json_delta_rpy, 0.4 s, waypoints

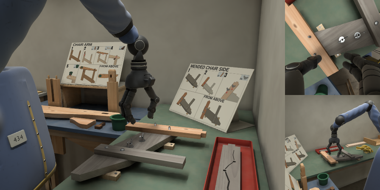R 541 136 910, 2 -1 -100, -76 -65 -1, 65, tips 0 -45 177, 15 43 178, -15 43 178. Base. Camera 676 -729 1175, -14 97 -21, 99 14 -1

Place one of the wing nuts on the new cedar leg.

{"arm": {"position": {"x": 9.8, "y": -52.4, "z": -3.8}, "rotation": {"roll": 0.8, "pitch": 0.9, "yaw": -38.9}, "thumb": {"thumb_x": 0.0, "thumb_y": -0.7, "thumb_z": 0.0}, "index": {"index_x": 0.0, "index_y": -0.3, "index_z": 0.1}, "middle": {"middle_x": 0.0, "middle_y": -0.2, "middle_z": 0.1}}}
